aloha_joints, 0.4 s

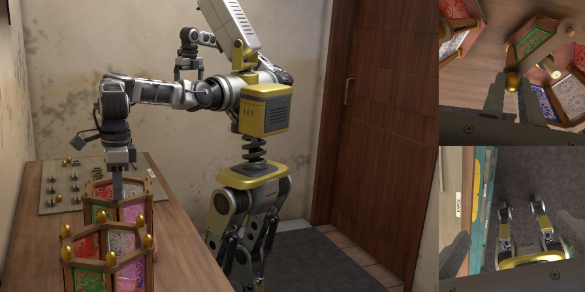R joints 113 13 -80 99 114 -101 89, 341 9 331, 0 0 -100, 0 -100 0, 110. L joints 156 78 28 67 79 92 -90, -188 668 219, 1 0 -100, 89 -46 1, 17. Torso joints 468. Base. Camera -1016 1147 633, 68 -67 -30, -69 -72 3
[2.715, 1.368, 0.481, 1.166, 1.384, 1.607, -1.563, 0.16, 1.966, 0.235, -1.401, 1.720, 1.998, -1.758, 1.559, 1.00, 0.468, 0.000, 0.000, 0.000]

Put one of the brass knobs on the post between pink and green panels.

[2.641, 1.393, 0.543, 1.174, 1.413, 1.603, -1.569, 0.00, 1.965, 0.233, -1.402, 1.721, 1.997, -1.757, 1.560, 1.00, 0.469, 0.000, 0.000, 0.000]
